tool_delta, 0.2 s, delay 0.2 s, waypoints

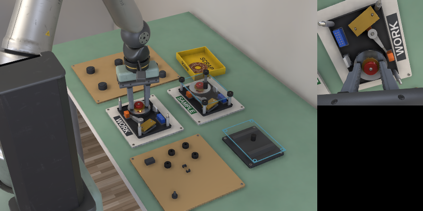R -69 812 1094, 0 100 -1, -97 0 -25, 33. Base. Camera 1657, -1 60 80, 100 2 0

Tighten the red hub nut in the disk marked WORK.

R500500500500500390500 B500500500
